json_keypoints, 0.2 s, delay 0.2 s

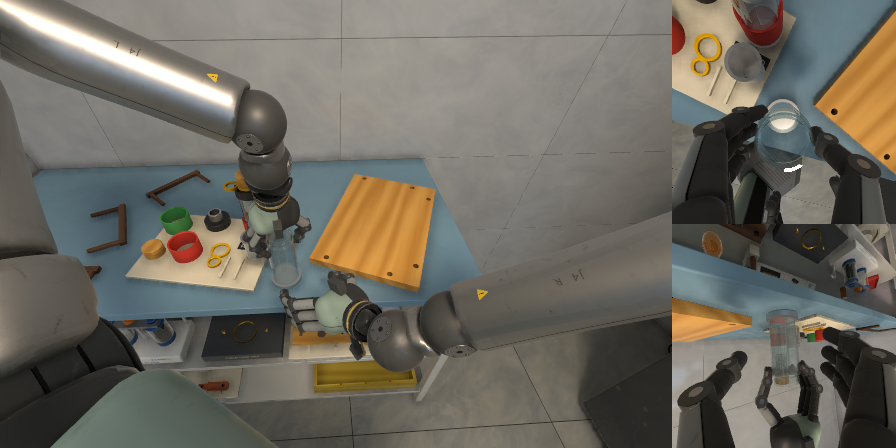R 397 250 890, 32 80 -50, -93 37 0, 87, tips 0 -53 145, 23 51 147, 0 51 147, -23 51 147. L 447 364 928, 18 19 -97, 71 -70 0, 56, tips 0 37 145, 23 -27 146, 0 -37 146, -23 -30 146. Base. Camera 125 43 1384, 64 36 -68, 49 -87 0
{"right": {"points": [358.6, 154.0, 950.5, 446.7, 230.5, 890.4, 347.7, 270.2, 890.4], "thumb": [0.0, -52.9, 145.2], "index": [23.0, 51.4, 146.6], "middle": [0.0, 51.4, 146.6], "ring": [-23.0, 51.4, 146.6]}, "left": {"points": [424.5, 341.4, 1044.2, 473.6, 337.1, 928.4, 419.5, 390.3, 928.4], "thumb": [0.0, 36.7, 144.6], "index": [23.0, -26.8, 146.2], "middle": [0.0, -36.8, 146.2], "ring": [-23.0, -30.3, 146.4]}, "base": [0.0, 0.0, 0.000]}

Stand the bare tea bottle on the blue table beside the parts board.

{"right": {"points": [358.9, 154.1, 950.6, 447.1, 230.7, 890.4, 347.9, 270.4, 890.5], "thumb": [0.0, -53.1, 145.1], "index": [23.0, 51.3, 146.5], "middle": [0.0, 51.3, 146.5], "ring": [-23.0, 51.4, 146.5]}, "left": {"points": [424.2, 341.7, 1045.5, 474.6, 336.0, 929.7, 417.9, 391.7, 929.6], "thumb": [0.0, 39.1, 144.7], "index": [23.0, -29.3, 146.4], "middle": [0.0, -39.5, 146.5], "ring": [-23.0, -33.0, 146.7]}, "base": [0.0, -0.1, 0.000]}
